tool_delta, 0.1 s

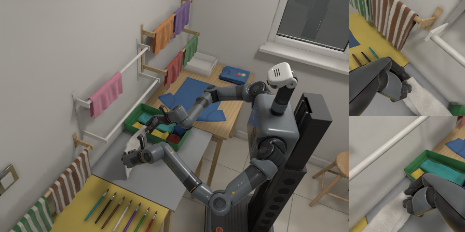R -76 1139 1091, -68 60 -42, -20 40 89, 0, tips 18 47 120, 25 59 125, 6 57 124, -13 52 121. L -151 1136 919, -15 58 80, 80 -41 44, 0, tips 18 -45 120, 25 -59 125, 6 -58 125, -13 -53 121. Base. Camera 1346, 5 68 73, 100 -7 0

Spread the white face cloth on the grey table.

R483502504500499501500t503521489i498481492m500492496r500500500 L482498505500498499500t503478489i498518493m500509495r500500500 B500500500
